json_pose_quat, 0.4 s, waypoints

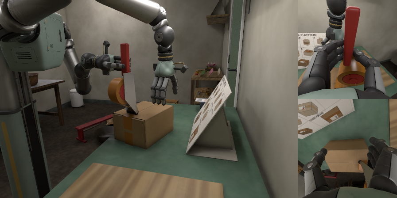R 642 -241 229, 6 8 -99, -65 -75 -10, 110, tips 0 -65 145, 23 62 146, 0 63 146, -23 63 147. L 472 -196 353, 76 -64 -7, -64 -76 3, 16, tips 0 19 145, 23 -15 146, 0 -15 146, -23 -15 146. Base. Camera 520 -1016 427, 5 96 -26, 100 -6 -3
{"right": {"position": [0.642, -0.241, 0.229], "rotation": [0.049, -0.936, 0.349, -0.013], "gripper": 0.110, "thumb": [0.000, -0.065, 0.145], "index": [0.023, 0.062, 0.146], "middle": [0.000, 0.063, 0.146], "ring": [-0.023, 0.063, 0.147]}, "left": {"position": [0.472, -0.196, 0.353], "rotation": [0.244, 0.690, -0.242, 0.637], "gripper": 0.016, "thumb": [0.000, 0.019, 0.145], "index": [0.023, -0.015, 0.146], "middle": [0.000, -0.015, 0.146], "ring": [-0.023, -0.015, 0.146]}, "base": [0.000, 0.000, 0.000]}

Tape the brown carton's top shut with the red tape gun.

{"right": {"position": [0.642, -0.240, 0.229], "index": [0.023, 0.062, 0.147], "middle": [0.000, 0.064, 0.147]}, "left": {"position": [0.520, -0.136, 0.349], "rotation": [0.240, 0.691, -0.247, 0.636], "gripper": 0.001, "thumb": [0.000, -0.006, 0.133], "index": [0.023, -0.002, 0.140], "middle": [0.000, -0.003, 0.141], "ring": [-0.023, -0.004, 0.142]}, "base": [0.000, 0.000, 0.001]}
